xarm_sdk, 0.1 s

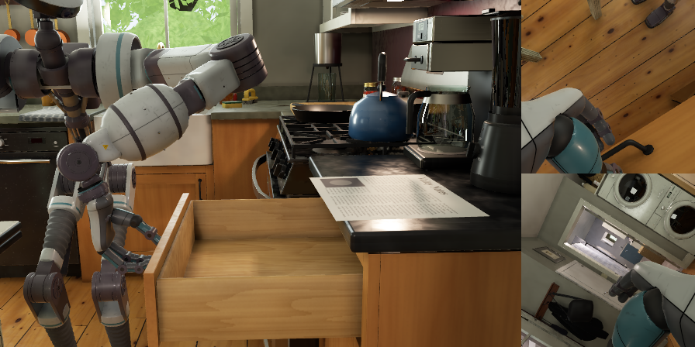R 738 -82 1144, 37 93 6, 93 -37 3, 119, tips 21 -14 152, 30 130 154, 6 130 155. L 618 347 772, 0 87 -50, 1 50 87, 31, tips 22 -29 154, 30 -80 154, 6 -80 154. Camera 1747 582 1198, -98 1 -22, 2 100 -2
right.set_servo_cartesian([737.9, -82.4, 1143.8, 23.9, -86.3, -135.6])
right.set_gripper_position(850)
right.move_thumb(21.3, -13.6, 151.9)
right.move_index(29.9, 129.6, 153.6)
right.move_middle(5.8, 130.2, 154.5)
left.set_servo_cartesian([618.3, 346.8, 772.0, 119.7, -0.3, 179.9])
left.set_gripper_position(219)
left.move_thumb(22.3, -28.7, 154.1)
left.move_index(29.8, -79.6, 154.2)
left.move_middle(5.8, -79.9, 154.1)

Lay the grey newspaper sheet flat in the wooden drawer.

right.set_servo_cartesian([737.8, -82.9, 1143.8, 23.9, -86.3, -135.5])
right.move_thumb(21.2, -13.5, 151.9)
left.set_servo_cartesian([620.5, 331.9, 799.0, 119.7, -0.4, 179.9])
left.set_gripper_position(189)
left.move_thumb(21.3, -34.7, 153.1)
left.move_index(29.8, -80.1, 154.2)
left.move_middle(5.9, -80.6, 154.2)
